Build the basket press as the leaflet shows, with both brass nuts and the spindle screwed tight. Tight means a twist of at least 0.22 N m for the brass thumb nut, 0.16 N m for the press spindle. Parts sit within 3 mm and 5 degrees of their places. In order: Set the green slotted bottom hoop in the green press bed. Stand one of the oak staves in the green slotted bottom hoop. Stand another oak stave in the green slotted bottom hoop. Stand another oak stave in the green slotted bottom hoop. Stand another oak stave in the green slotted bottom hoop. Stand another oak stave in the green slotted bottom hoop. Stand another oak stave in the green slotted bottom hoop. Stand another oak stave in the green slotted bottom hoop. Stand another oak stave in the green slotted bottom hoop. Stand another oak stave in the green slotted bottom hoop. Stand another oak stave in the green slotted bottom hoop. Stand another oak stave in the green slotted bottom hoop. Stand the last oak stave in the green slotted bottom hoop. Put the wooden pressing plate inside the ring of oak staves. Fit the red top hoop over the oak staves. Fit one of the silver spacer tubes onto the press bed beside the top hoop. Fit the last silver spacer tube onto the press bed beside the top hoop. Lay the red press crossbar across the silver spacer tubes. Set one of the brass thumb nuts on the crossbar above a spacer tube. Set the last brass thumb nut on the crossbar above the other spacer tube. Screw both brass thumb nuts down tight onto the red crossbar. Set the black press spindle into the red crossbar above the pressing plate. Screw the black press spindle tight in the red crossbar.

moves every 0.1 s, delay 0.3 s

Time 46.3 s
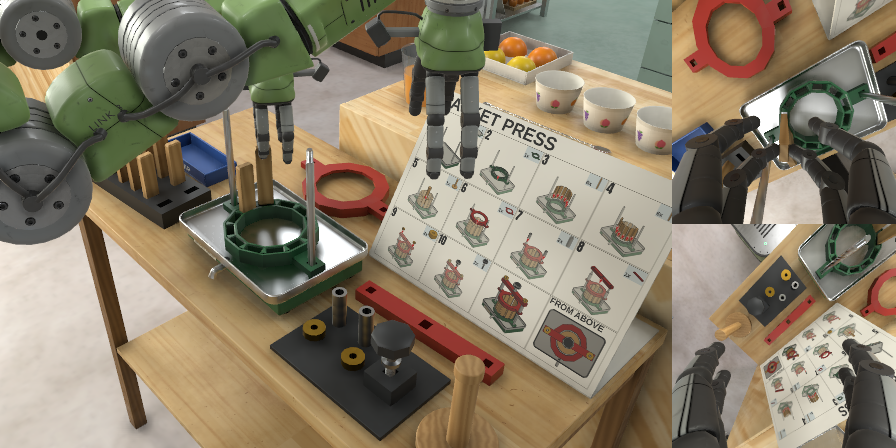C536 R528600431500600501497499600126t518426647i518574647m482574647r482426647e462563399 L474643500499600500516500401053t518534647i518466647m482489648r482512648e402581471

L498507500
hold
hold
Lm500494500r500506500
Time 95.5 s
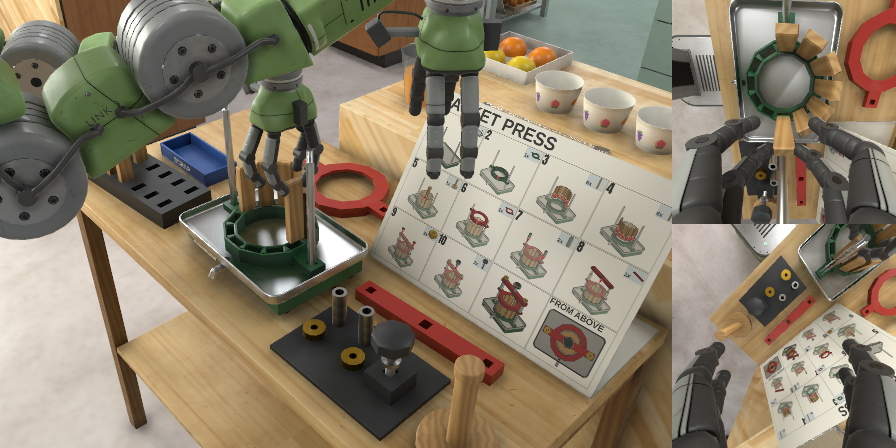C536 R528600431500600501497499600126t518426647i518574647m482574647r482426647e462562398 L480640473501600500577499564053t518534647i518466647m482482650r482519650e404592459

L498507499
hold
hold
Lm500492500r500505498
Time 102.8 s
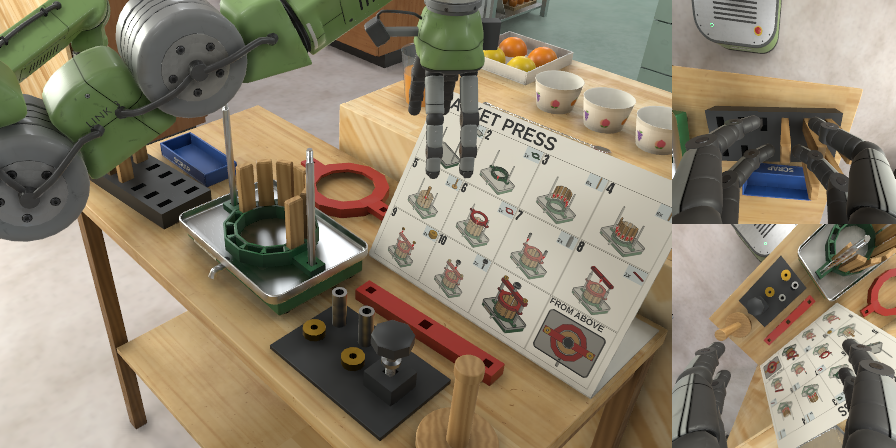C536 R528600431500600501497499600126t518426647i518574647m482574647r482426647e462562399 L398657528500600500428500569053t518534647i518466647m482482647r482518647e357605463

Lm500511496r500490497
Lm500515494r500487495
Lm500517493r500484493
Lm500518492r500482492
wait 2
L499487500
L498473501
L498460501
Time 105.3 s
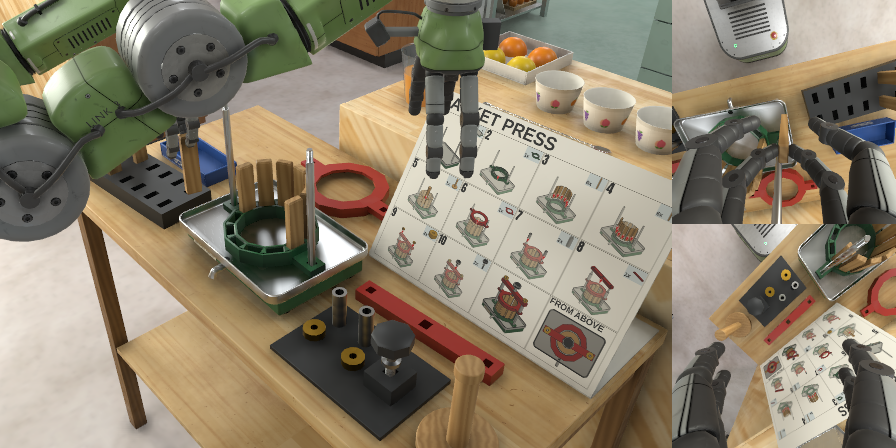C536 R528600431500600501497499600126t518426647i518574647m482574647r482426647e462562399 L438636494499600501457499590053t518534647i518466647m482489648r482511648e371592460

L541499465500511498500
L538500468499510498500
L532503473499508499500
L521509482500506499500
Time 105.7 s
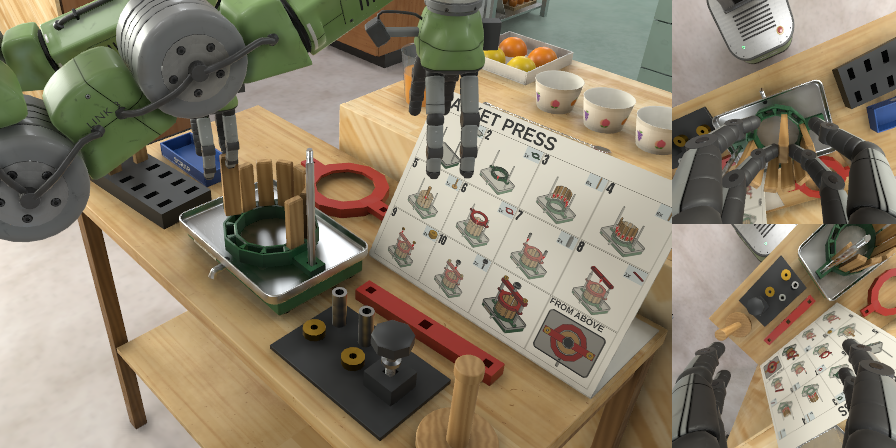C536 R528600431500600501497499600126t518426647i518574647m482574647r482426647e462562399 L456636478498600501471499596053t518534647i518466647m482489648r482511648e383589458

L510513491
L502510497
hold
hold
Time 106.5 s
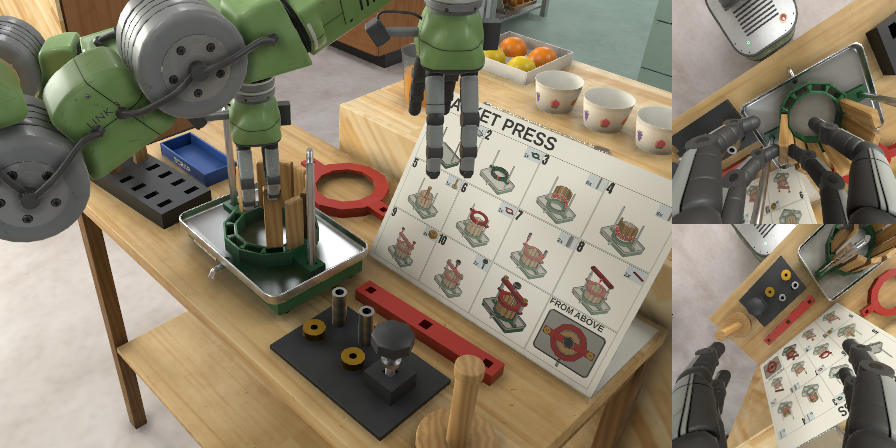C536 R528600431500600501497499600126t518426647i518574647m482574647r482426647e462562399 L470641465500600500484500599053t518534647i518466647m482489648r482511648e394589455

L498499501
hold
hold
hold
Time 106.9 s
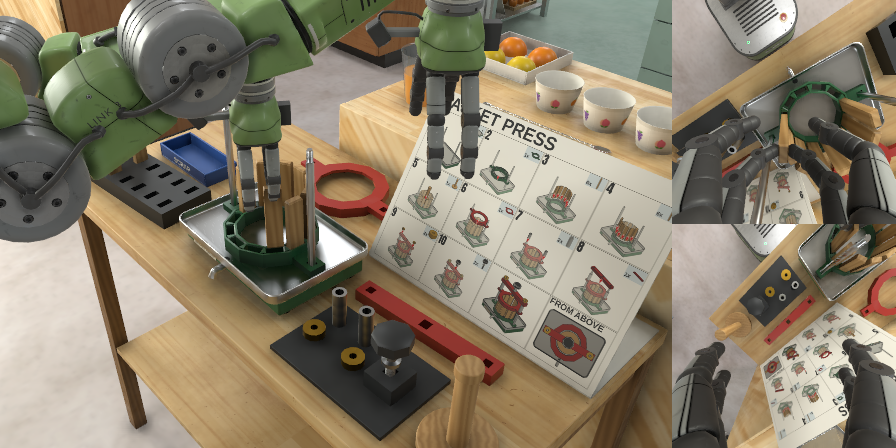C536 R528600431500600501497499600126t518426647i518574647m482574647r482426647e462562398 L471641465500600500484500599053t518534647i518466647m482489648r482511648e394589455

L498504501499500499500
L498509501
L498512501499500500500
L499513500
L499514500
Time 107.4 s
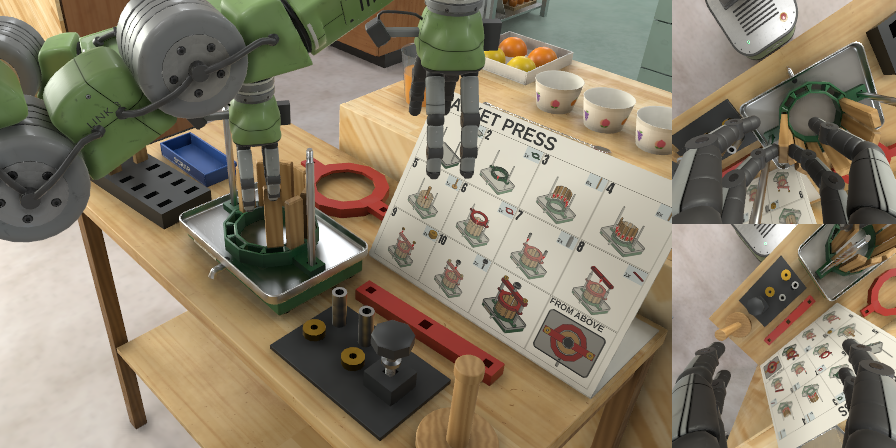C536 R528600431500600501497499600126t518426647i518574647m482574647r482426647e462562399 L470642466500600500484500599053t518534647i518466647m482489648r482511648e394589456

L499512500
L498507500
hold
hold
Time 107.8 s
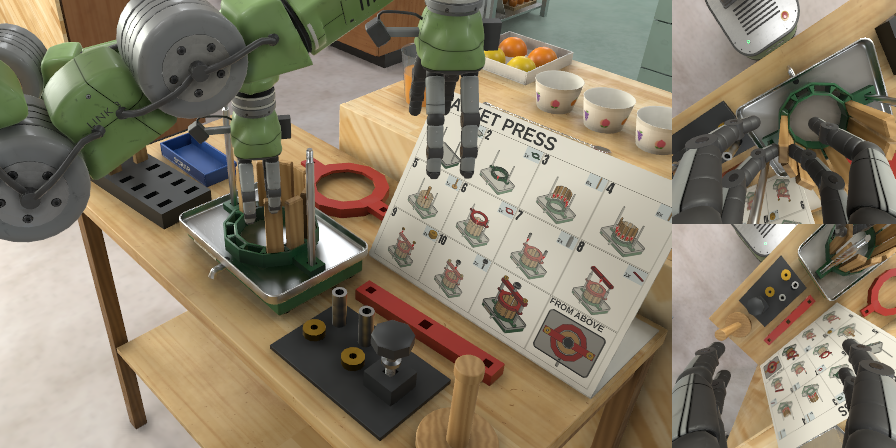C536 R528600431500600501497499600126t518426647i518574647m482574647r482426647e462562399 L470648466500600499484501599053t518534647i518466647m482489648r482511648e394592456

Lm500492500r500508500
Lm500490500r500510500
Lm500491499r500509499
Lm500494500r500506500
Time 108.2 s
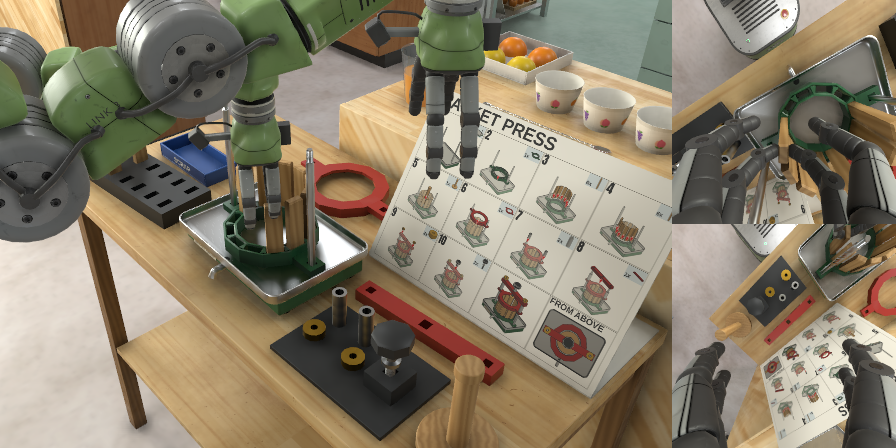C536 R528600431500600501497499600126t518426647i518574647m482574647r482426647e462562399 L470649466500600499484501599053t518534647i518466647m482489648r482511648e394593456

Lm500500499r500500499
Lm500502500r500498500
Lm500503500
Lm500502500
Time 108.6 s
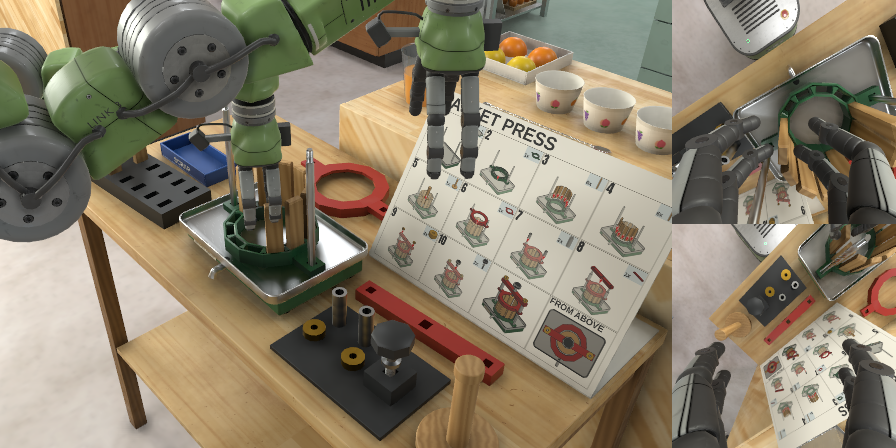C536 R528600431500600501497499600126t518426647i518574647m482574647r482426647e462562399 L470650466500600499484501599053t518534647i518466647m482479647r482521647e394593456

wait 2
L498488501
L496477502
L489474508500498500500
L481478515500496500500
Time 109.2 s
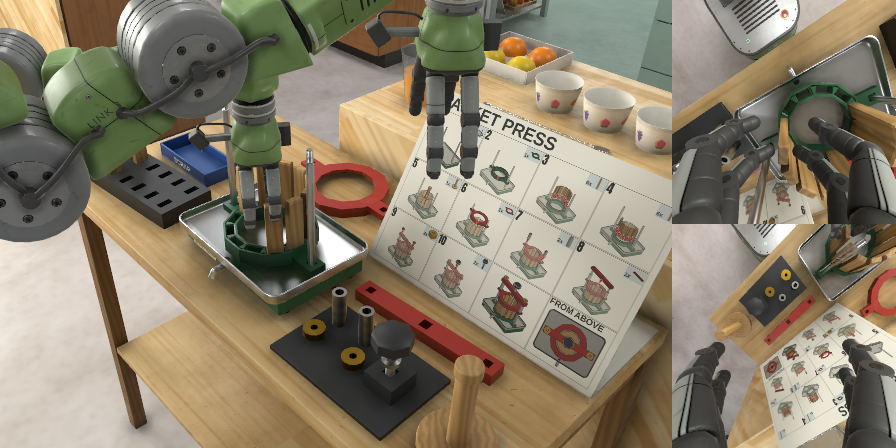C536 R528600431500600501497499600126t518426647i518574647m482574647r482426647e462562399 L470649466500600499484501599053t518534647i518466647m482482647r482518647e394593456

L471487523500494500500
L463497530500492501500
L460504533500491501500
L459506534500491501500
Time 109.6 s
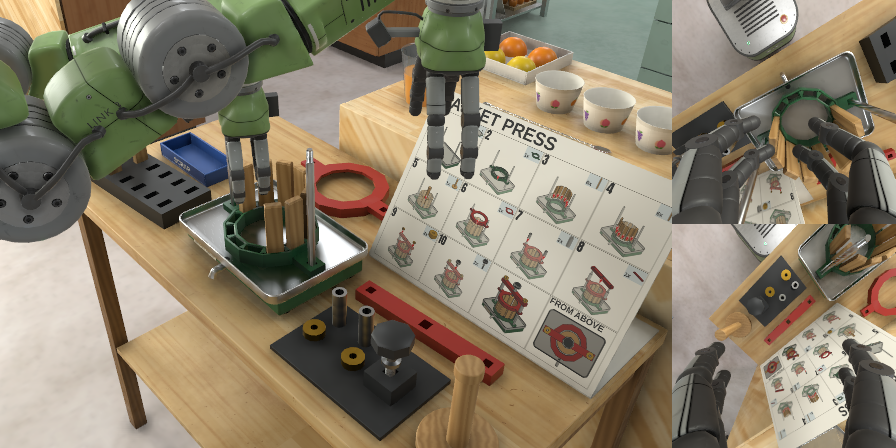C536 R528600431500600501497499600126t518426647i518574647m482574647r482426647e462562399 L465639470501600499480501598053t518534647i518466647m482482647r482518647e390589457

L460506533500491501500
L460505533500491501500
L460505533501491501500
L459506533501490501500
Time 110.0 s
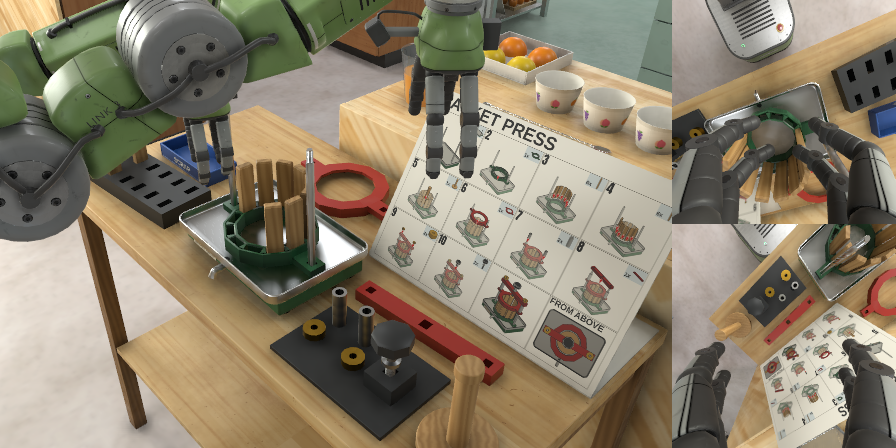C536 R528600431500600501497499600126t518426647i518574647m482574647r482426647e462562399 L449641485501600499468501595053t518534647i518466647m482482647r482518647e378592459

L459506533500491500500
L460505532500491500500
L460505532501491501500
L460506533501491501500
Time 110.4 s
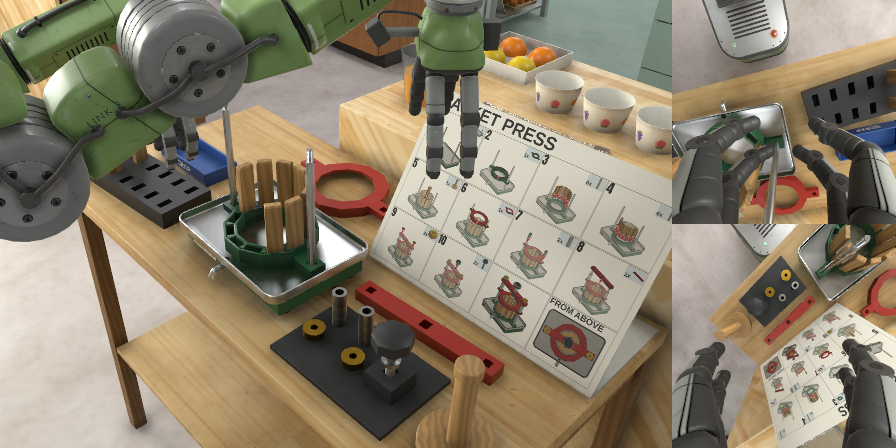C536 R528600431500600501497499600126t518426647i518574647m482574647r482426647e462562398 L432643499501600499455501589053t518534647i518466647m482482647r482518647e368594460

L461506533501491501500
L461505533501491501500
L460505533501491501500
L461505533501491501500
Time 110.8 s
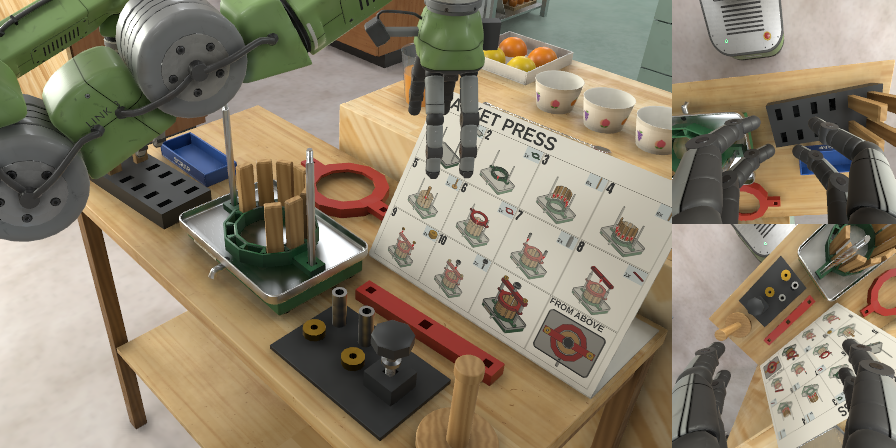C536 R528600431500600501497499600126t518426647i518574647m482574647r482426647e462562399 L415646514501600499443501582053t518534647i518466647m482482647r482518647e361596461

L463505531501491501500
L466505528501492501500
L476510519501495501500
L487515510501497500500
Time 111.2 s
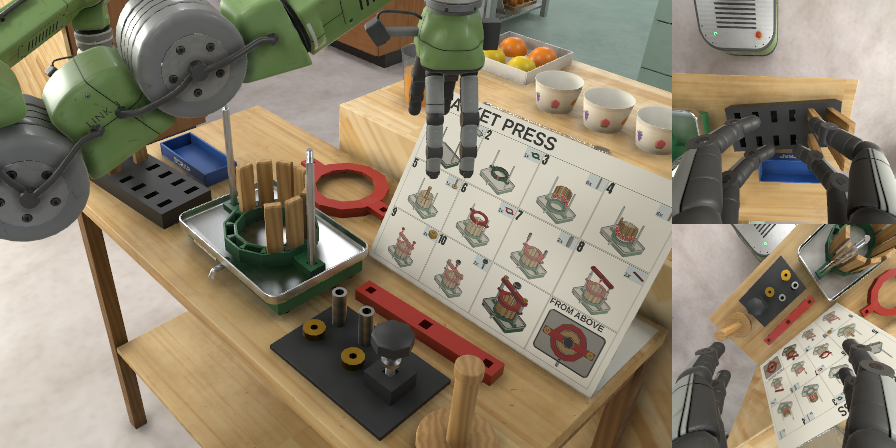C536 R528600431500600501497499600126t518426647i518574647m482574647r482426647e462562399 L399648528500600499433501574053t518534647i518466647m482482647r482518647e358597463

L495518503
L499517500
L500511499
hold
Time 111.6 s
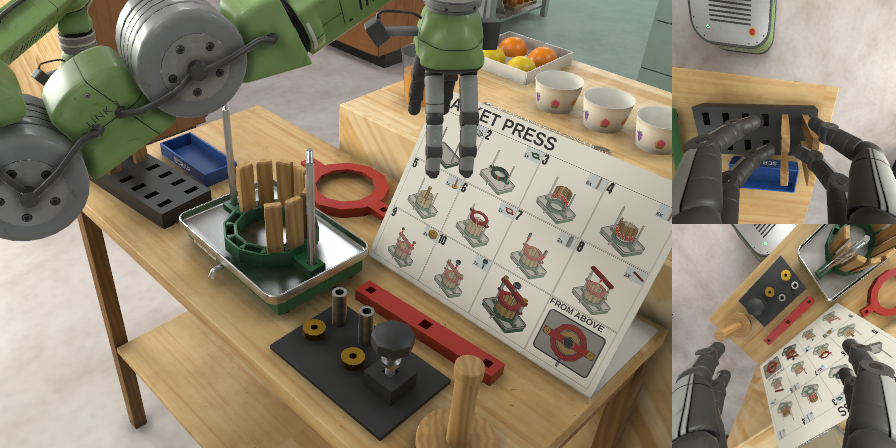C536 R528600431500600501497499600126t518426647i518574647m482574647r482426647e462562399 L391653536500600500427501569053t518534647i518466647m482482647r482518647e357599467

hold
hold
hold
hold
L500500498
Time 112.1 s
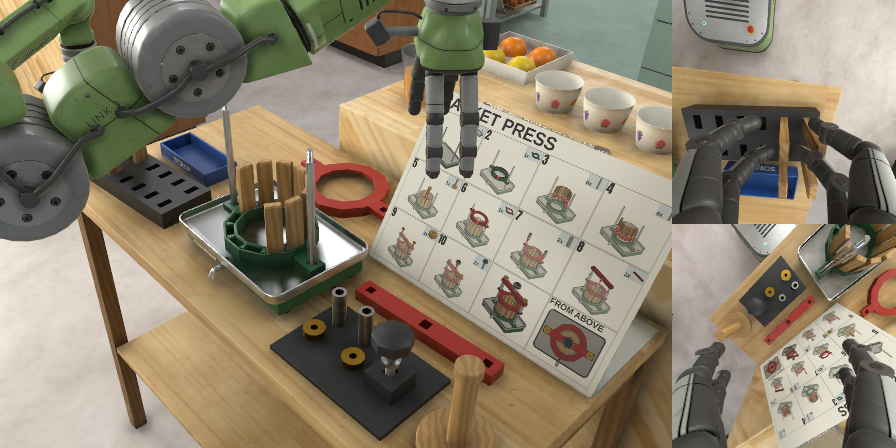C536 R528600431500600501497499600126t518426647i518574647m482574647r482426647e462562399 L391657536500600500427500569053t518534647i518466647m482482647r482518647e357601466

hold
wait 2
Lm500510500r500490500
hold
hold
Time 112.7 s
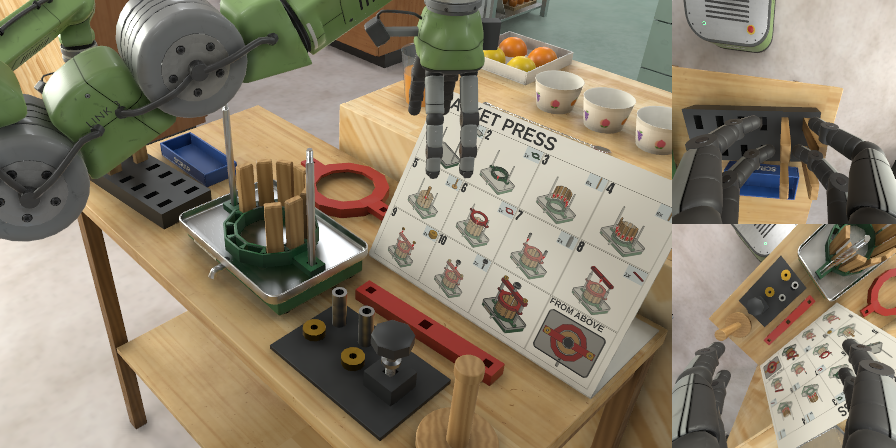C536 R528600431500600501497499600126t518426647i518574647m482574647r482426647e462562399 L391657535500600500427500569053t518534647i518466647m482482647r482518647e357601466

Lm500507499r500493499
Lm500510497r500489497
Lm500514495r500485494
Lm500517493r500483492
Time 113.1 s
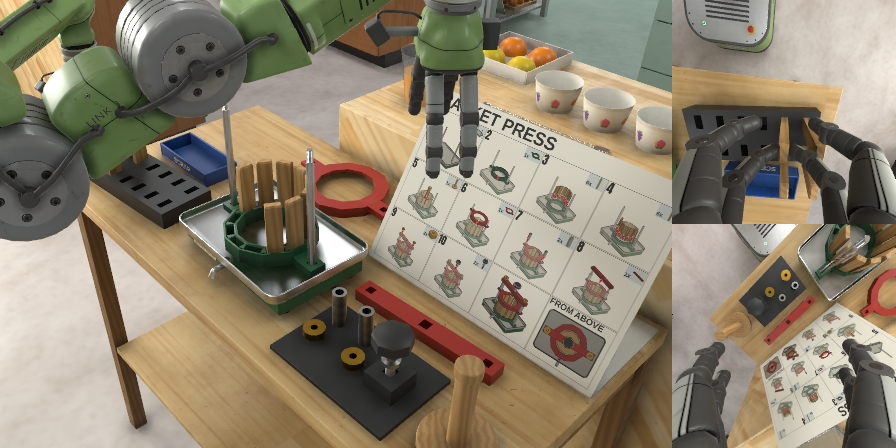C536 R528600431500600501497499600126t518426647i518574647m482574647r482426647e462562399 L391657535500600500427500569053t518534647i518466647m482488648r482512648e357601466

Lm500518492r500482492
Lr500482492
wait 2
L498488500
L498475501
L498462502500500500500
L499456500
L502461497499502500500e504486506
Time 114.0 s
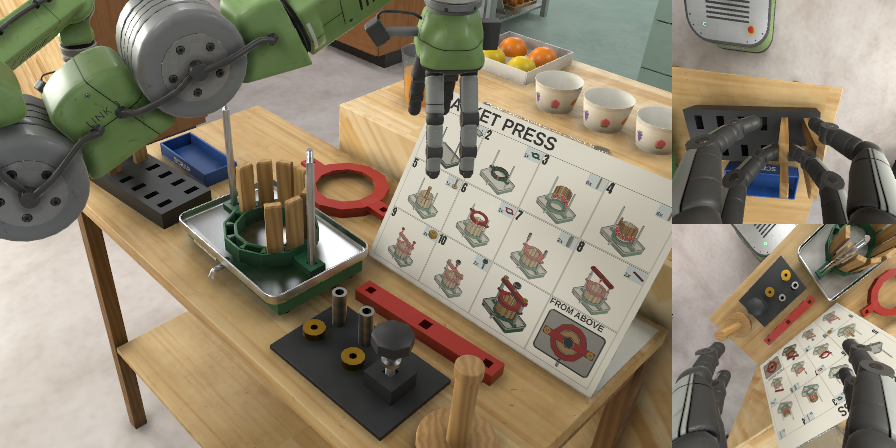C536 R528600431500600501497499600126t518426647i518574647m482574647r482426647e462562399 L391656535500600500428500569053t518534647i518466647m482488648r482511648e357601466

L507473492499504500500e504494504
Re501499501 L518486483500508500500e505501498
L528495473500513500500e505502492
L533499468500516500500e505501490
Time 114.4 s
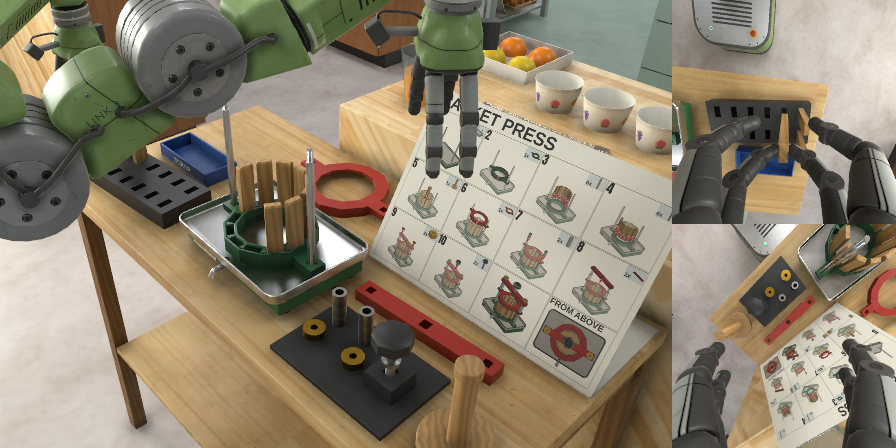C536 R528600431500600501497499600126t518426647i518574647m482574647r482426647e462562399 L391639535500600500428500570053t518534647i518466647m482488648r482511648e358594467

L535500465499517500500e505500491
L536500464499518500500
L536500465500518500500
L536500466500517499500
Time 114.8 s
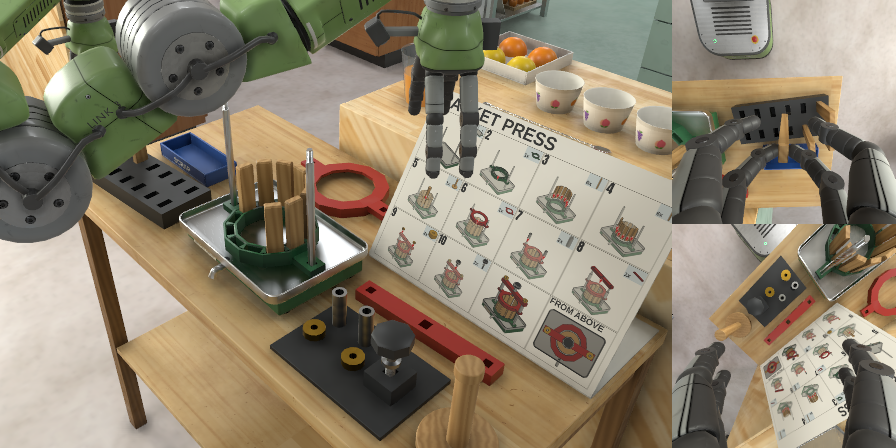C536 R528600431500600500497500600126t518426647i518574647m482574647r482426647e462562399 L401636526500600501441499581053t518534647i518466647m482488648r482511648e359594464

L537500466499517499500
L537499466499517499500
L537499465499518499500
L537500465499518499500
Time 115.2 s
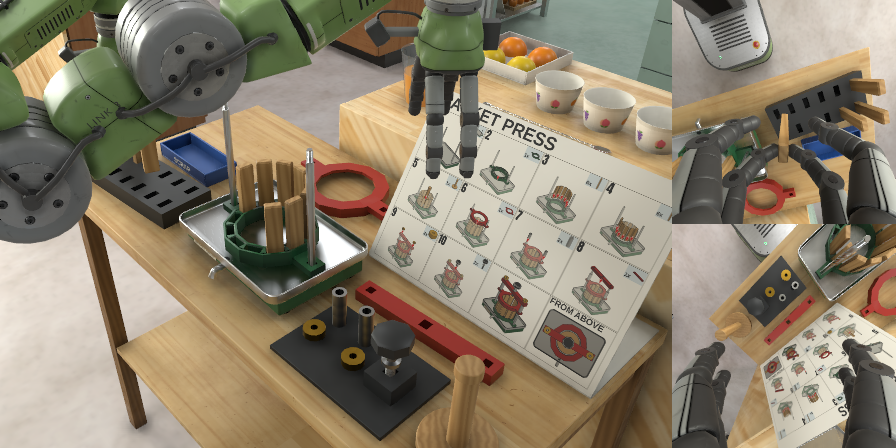C536 R528600431500600501497499600126t518426647i518574647m482574647r482426647e462562399 L417636510499600501464499593053t518534647i518466647m482488648r482511648e361595461

L537499466499517499500
L537499466499517499500
L537499466500517499500
L537500466500517499500
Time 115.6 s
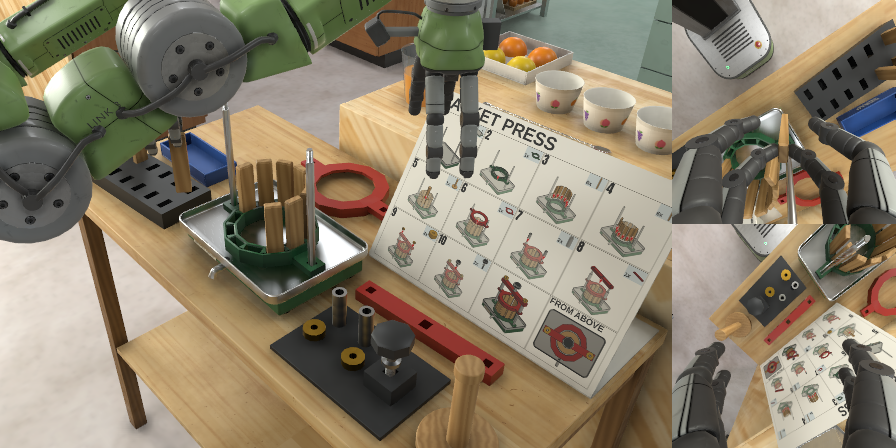C536 R528600431500600501497499600126t518426647i518574647m482574647r482426647e462562399 L433636495500600500490500599053t518534647i518466647m482488648r482511648e368594460

L537500467499517499500
L534501470499516499500
L528503475500513499500
L518508483500508498500
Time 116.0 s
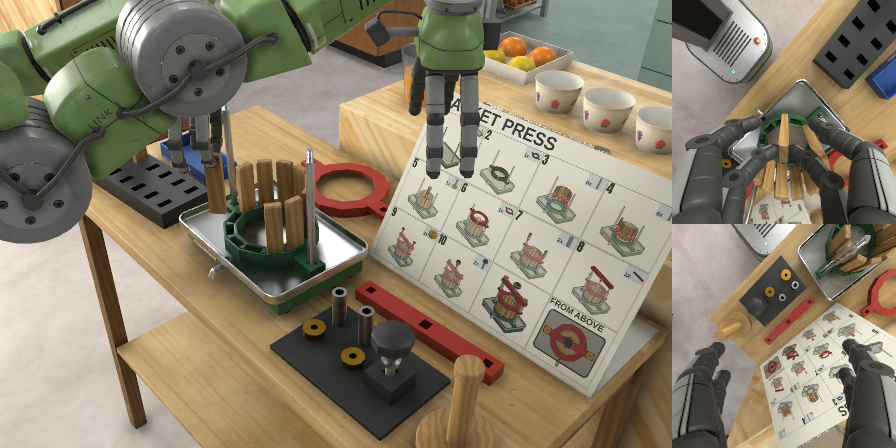C536 R528600431500600501497499600126t518426647i518574647m482574647r482426647e462562399 L449636480500600500515500599053t518534647i518466647m482488648r482511648e378593458

L507513492500504498500
L501510498500502499500
hold
hold
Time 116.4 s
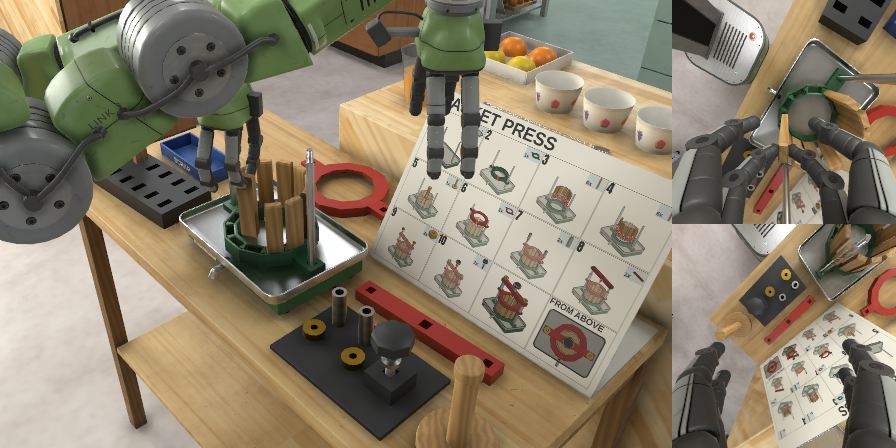C536 R528600431500600501497499600126t518426647i518574647m482574647r482426647e462562398 L462638469500600500534500594053t518534647i518466647m482488648r482511648e387592456

hold
hold
hold
hold
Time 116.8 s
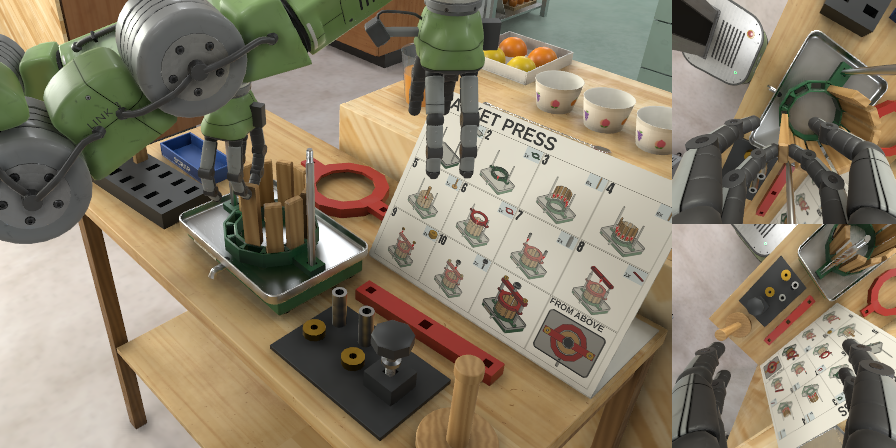C536 R528600431500600501497499600126t518426647i518574647m482574647r482426647e462562398 L463641469500600500536500593053t518534647i518466647m482488648r482511648e387594456

L497499501
hold
hold
hold
L499504501498499501500
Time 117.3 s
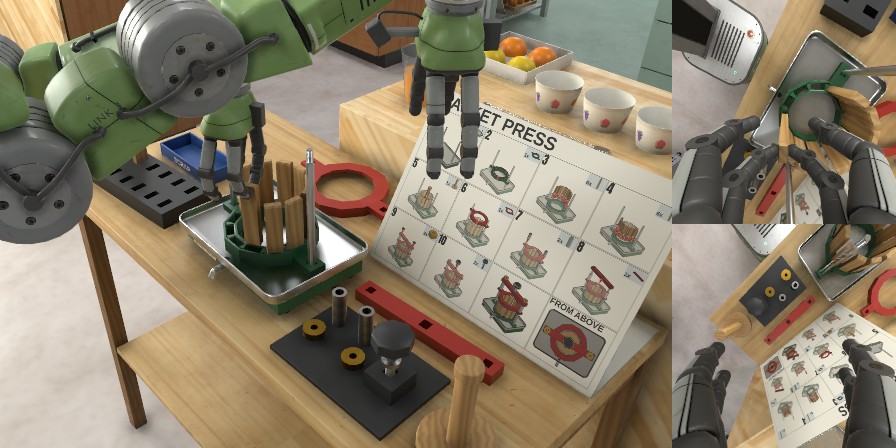C536 R528600431500600501497499600126t518426647i518574647m482574647r482426647e462562398 L462641469500600500536500593053t518534647i518466647m482488648r482511648e387594456

L499510501497499501500
L499513501
L498513500
L498513500
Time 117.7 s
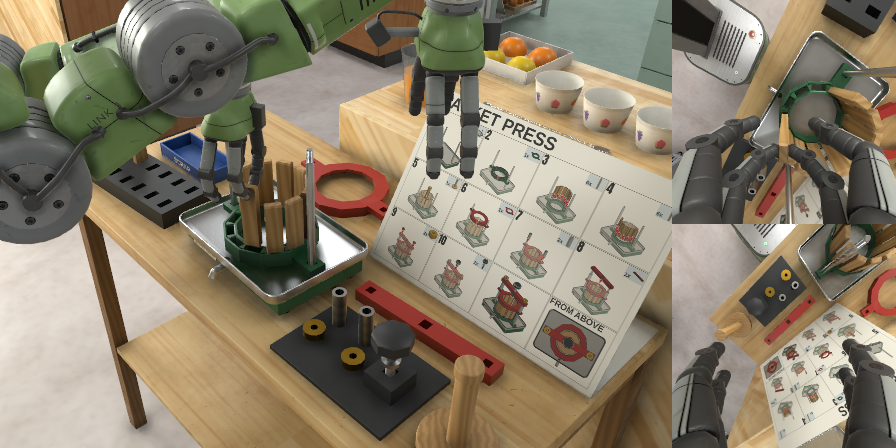C536 R528600431500600501497499600126t518426647i518574647m482574647r482426647e462562398 L462642469499600498535502594053t518534647i518466647m482488648r482511648e387594456

L498513499
L498508500
hold
hold
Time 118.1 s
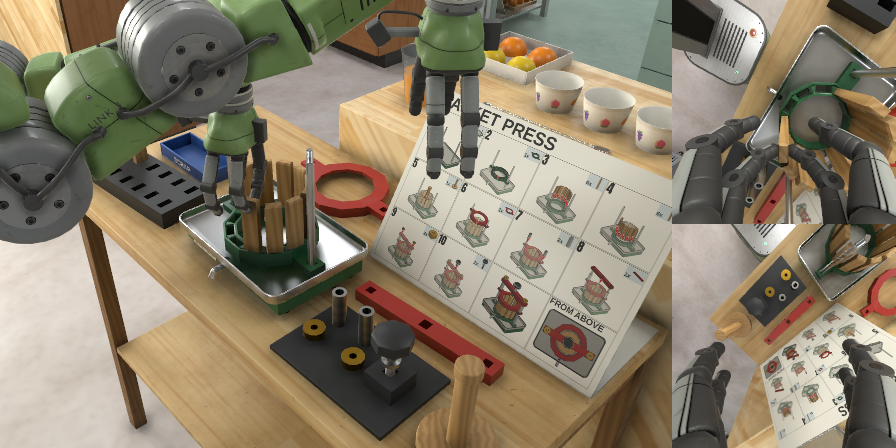C536 R528600431500600501497499600126t518426647i518574647m482574647r482426647e462562398 L462648469499600497535503594053t518534647i518466647m482488648r482511648e387597457

hold
Lm500492500r500508500
Lm500490500r500510500
Lm500490499r500509499
Lm500494500r500506500
Lm500500499r500500499
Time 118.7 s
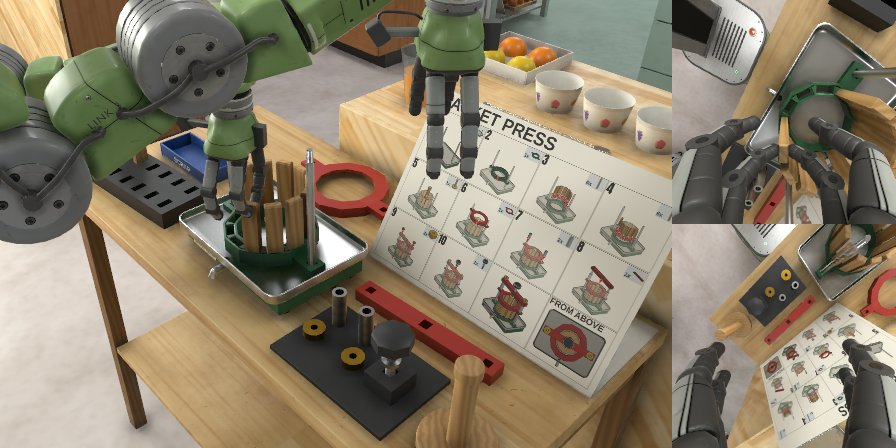C536 R528600431500600501497499600126t518426647i518574647m482574647r482426647e462562399 L462649469500600497535502594053t518534647i518466647m482488648r482512648e387598457

Lm500503500r500498500
hold
Lm500502500
hold
hold
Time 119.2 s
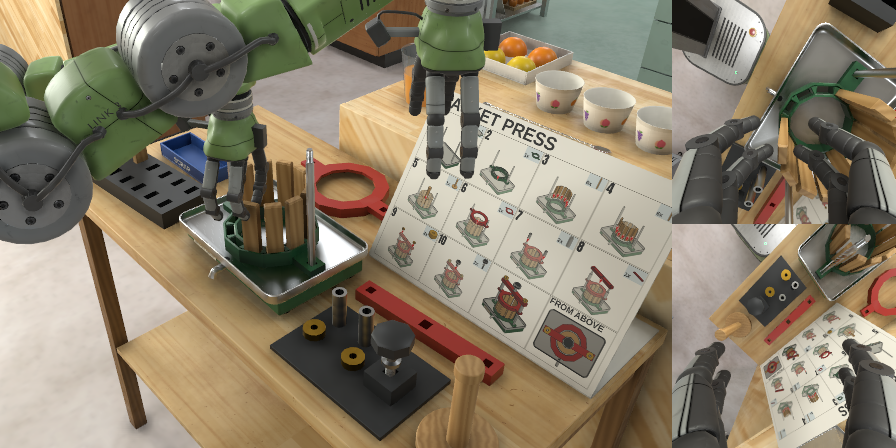C536 R528600431500600501497499600126t518426647i518574647m482574647r482426647e462562398 L462650469499600498535503594053t518534647i518466647m482481647r482519647e387598457

L498488500
L496477502500499500500
L489473509500496500500
L480478516500492500500
Re501499501 L470488525500488501500e482500506
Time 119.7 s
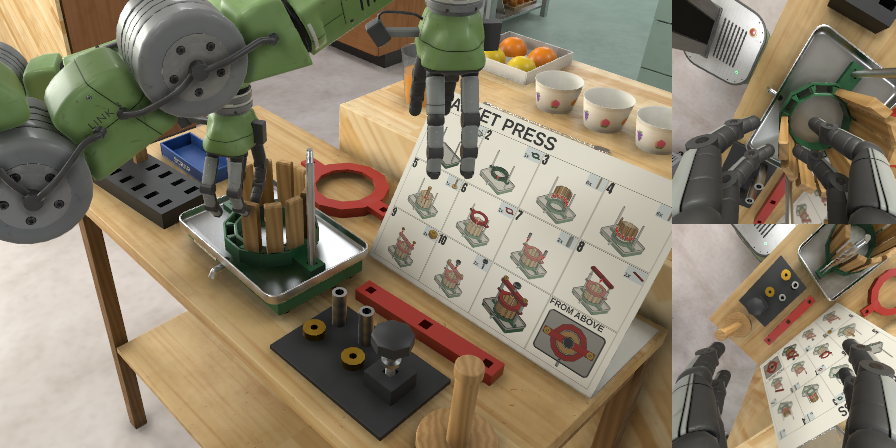C536 R528600431500600501497499600126t518426647i518574647m482574647r482426647e462562398 L462646469500600498535502594053t518534647i518466647m482482647r482518647e387597457

L462498532500486501500
L460504535500485501500
L459506535501484501500
L459506535501483501500
